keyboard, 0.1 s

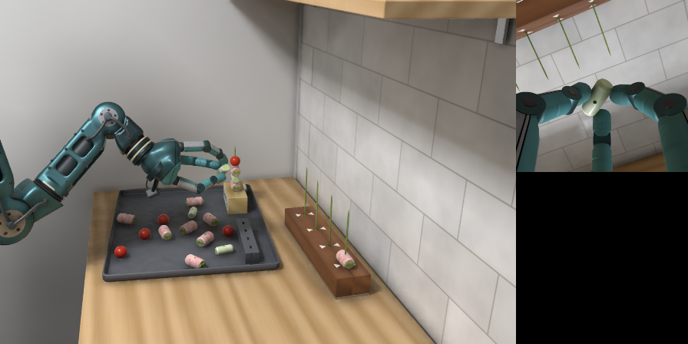R -79 393 1088, 92 23 33, -4 -76 65, 21, tips 0 -21 154, 15 9 152, -15 9 152. Base. Camera 587, 0 35 94, 100 -1 0

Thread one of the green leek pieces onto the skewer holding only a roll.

> d11 w1 i7 e5 l1 x15
